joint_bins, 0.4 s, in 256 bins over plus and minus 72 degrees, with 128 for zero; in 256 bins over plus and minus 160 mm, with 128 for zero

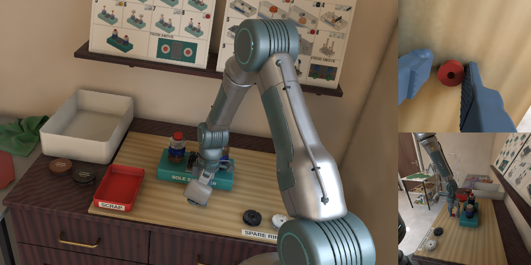R joints -21 46 112 3 24 -66, 487 180 26, -5 1 -100, -99 11 5, 38. Torso joints 329. Camera -409 270 855, 84 -5 -54, 1 -99 11

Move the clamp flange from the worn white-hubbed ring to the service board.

128 117 130 127 137 129 138 128
